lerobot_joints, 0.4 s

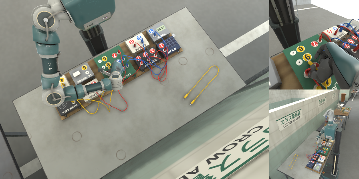R joints 46 32 -97 103 93 -69 -50, 190 -14 55, -41 -29 -86, -55 83 -1, 11, tips 18 29 106, 17 66 108, 7 44 74, -10 40 66, -21 39 60. Torso joints 870. Base. Camera 630 -91 1187, -20 12 -97, 50 86 0
{"j1.pos": 46.0, "j2.pos": 32.3, "j3.pos": -96.6, "j4.pos": 102.9, "j5.pos": 93.5, "j6.pos": -68.7, "j7.pos": -49.9, "grip.pos": 12, "thumb_x.pos": 17.5, "thumb_y.pos": 28.6, "thumb_z.pos": 106.3, "index_x.pos": 17.4, "index_y.pos": 65.9, "index_z.pos": 107.7, "middle_x.pos": 6.7, "middle_y.pos": 43.7, "middle_z.pos": 73.5, "ring_x.pos": -9.7, "ring_y.pos": 39.9, "ring_z.pos": 65.8, "little_x.pos": -21.4, "little_y.pos": 38.7, "little_z.pos": 59.7, "t1.pos": 870.3, "forward.pos": 0.0, "left.pos": 0.0, "turn_left.pos": 0.0}

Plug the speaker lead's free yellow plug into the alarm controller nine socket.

{"j1.pos": 45.1, "j2.pos": 32.0, "j3.pos": -96.7, "j4.pos": 101.4, "j5.pos": 93.1, "j6.pos": -68.0, "j7.pos": -51.3, "grip.pos": 13, "thumb_x.pos": 17.9, "thumb_y.pos": 27.8, "thumb_z.pos": 106.9, "index_x.pos": 17.1, "index_y.pos": 65.8, "index_z.pos": 107.6, "middle_x.pos": 6.7, "middle_y.pos": 43.7, "middle_z.pos": 73.7, "ring_x.pos": -9.8, "ring_y.pos": 39.9, "ring_z.pos": 65.7, "little_x.pos": -21.2, "little_y.pos": 38.6, "little_z.pos": 59.7, "t1.pos": 870.2, "forward.pos": 0.0, "left.pos": 0.0, "turn_left.pos": 0.0}
